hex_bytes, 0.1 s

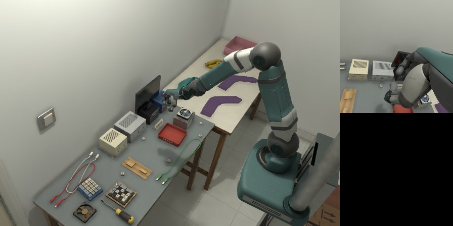R 79 964 1085, -29 95 -12, -45 -2 89, 12, tips 18 28 106, 18 66 108, 6 44 74. Base. Camera 1388, 7 68 73, 99 -10 0

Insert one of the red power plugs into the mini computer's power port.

7DA7FD874800800800E0E800800800800800800800800800800800800
